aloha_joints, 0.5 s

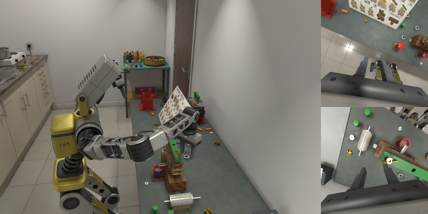R joints 124 51 -114 84 -69 95 2, 478 -317 241, 0 0 -100, -47 88 0, 48. L joints 128 72 -76 128 -63 111 -117, 296 270 332, 30 0 -95, 0 -100 0, 35. Torso joints 356. Base. Camera 53 -1115 911, 30 85 -43, 94 -33 2
[2.234, 1.249, -1.327, 2.243, -1.095, 1.936, -2.041, 0.31, 2.169, 0.893, -1.997, 1.473, -1.212, 1.664, 0.032, 0.44, 0.356, 0.000, 0.000, 0.000]

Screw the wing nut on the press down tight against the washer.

[2.233, 1.252, -1.327, 2.245, -1.095, 1.936, -2.041, 0.31, 2.211, 0.980, -1.993, 1.624, -1.226, 1.679, -0.032, 0.44, 0.357, 0.000, 0.000, 0.000]
